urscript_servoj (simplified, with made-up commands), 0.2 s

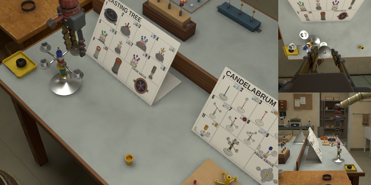R joints 17 18 22 76 0 64 -27, 644 -190 299, 1 0 -100, 17 -99 1, 50. Torso joints 245. Camera 201 -1184 1382, 37 50 -78, 81 -58 1
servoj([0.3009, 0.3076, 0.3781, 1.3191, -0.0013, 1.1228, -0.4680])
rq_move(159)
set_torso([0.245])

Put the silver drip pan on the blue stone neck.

servoj([0.2186, 0.2544, 0.3964, 1.3770, 0.0060, 1.1046, -0.3897])
rq_move(183)
